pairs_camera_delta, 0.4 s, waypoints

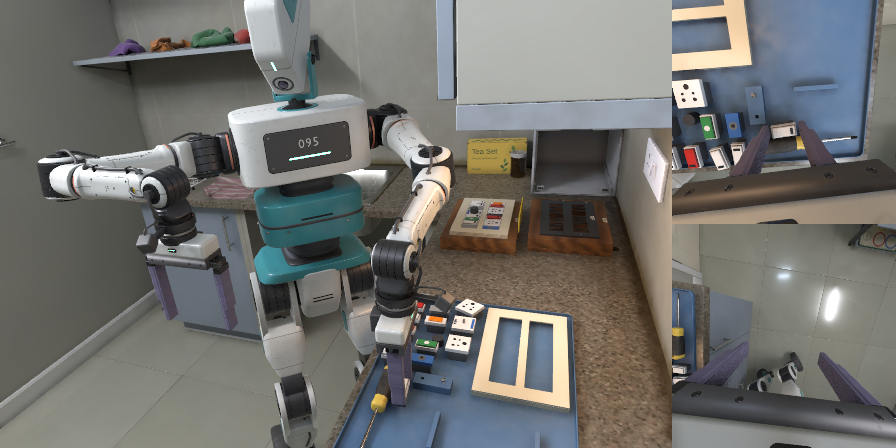R -255 174 906, 11 91 39, -92 -6 39, 128. L 120 293 877, 11 91 39, -31 40 -86, 54. Base. Camera 666, -11 -91 -39

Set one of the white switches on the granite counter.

R: position x=+0 y=+0 z=+0 | L: position x=+0 y=+1 z=+0 rotation rx=-0.1 ry=+0.0 rz=+0.0 grip=-40 | base forward=+0 left=+0 turn_left=+0.0
